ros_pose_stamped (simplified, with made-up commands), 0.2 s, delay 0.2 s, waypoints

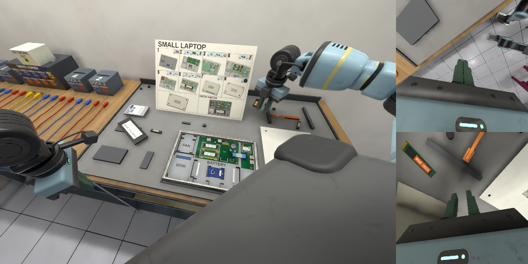R 442 -532 72, -1 1 -100, -100 -5 1, 21. L 463 146 96, 0 0 -100, -100 0 0, 0. Base. Head -32 50. Camera 190 -41 474, 55 -34 -77, -53 -85 0
right_pose: {position: {x: 0.4416, y: -0.5319, z: 0.0719}, orientation: {x: -0.724, y: 0.690, z: 0.007, w: 0.002}}
right_gripper: {position: 0.0210}
left_pose: {position: {x: 0.4633, y: 0.1461, z: 0.0956}, orientation: {x: -0.708, y: 0.706, z: -0.001, w: 0.002}}
left_gripper: {position: 0.0000}
base: {forward: 0.0000, left: 0.0000, turn_left: 0.000}
head: {pan: -0.557, tilt: 0.872}

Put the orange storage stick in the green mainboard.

right_pose: {position: {x: 0.5154, y: -0.6012, z: 0.0669}, orientation: {x: -0.848, y: 0.530, z: 0.002, w: 0.004}}
left_pose: {position: {x: 0.4636, y: 0.1453, z: 0.0950}, orientation: {x: -0.707, y: 0.708, z: 0.000, w: 0.000}}
left_gripper: {position: 0.0050}
base: {forward: 0.0000, left: 0.0000, turn_left: 0.001}
head: {pan: -0.552, tilt: 0.872}
